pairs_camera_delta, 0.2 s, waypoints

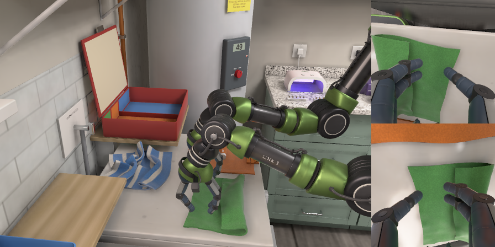R 64 155 1037, 14 91 40, 98 -7 -18, 35, tips 0 -27 146, 12 26 147, -12 26 147. L 42 226 884, 14 91 40, -98 7 17, 35, tips 0 27 145, 12 -26 146, -12 -26 146. Base. Camera 628, 1 -91 -42

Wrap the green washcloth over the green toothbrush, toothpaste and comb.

R: position x=-5 y=+4 z=+3 rotation rx=+0.8 ry=-1.9 rz=+4.0 thumb thumb_x=+0 thumb_y=+1 thumb_z=+0 index index_x=+0 index_y=+0 index_z=+0 middle middle_x=+0 middle_y=+0 middle_z=+0 | L: position x=-5 y=+4 z=+3 rotation rx=+0.5 ry=-1.9 rz=+4.0 grip=+1 thumb thumb_x=+0 thumb_y=+0 thumb_z=+0 index index_x=+0 index_y=+0 index_z=+0 middle middle_x=+0 middle_y=+0 middle_z=+0 | base forward=+0 left=+0 turn_left=+0.0
